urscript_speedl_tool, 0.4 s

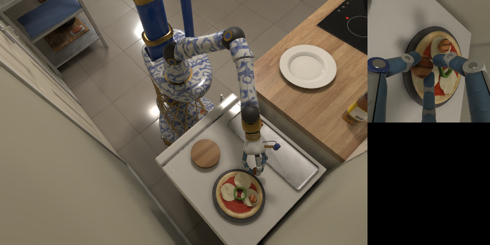R 195 1046 243, 11 65 -75, -83 -36 -43, 24, tips 0 -22 146, 13 8 144, -19 12 146. Base. Camera 1135, -10 90 42, 99 11 0

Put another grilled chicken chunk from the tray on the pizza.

speedl(in_tool([-0.053, 0.199, 0.062, 0.39, 0.18, -0.35]), a=5)
rq_move(240)
set_thumb([0.000, 0.000, 0.000])
set_index([0.000, 0.000, 0.000])
set_middle([0.000, 0.000, 0.000])
set_base([0.000, 0.000, 0.000])
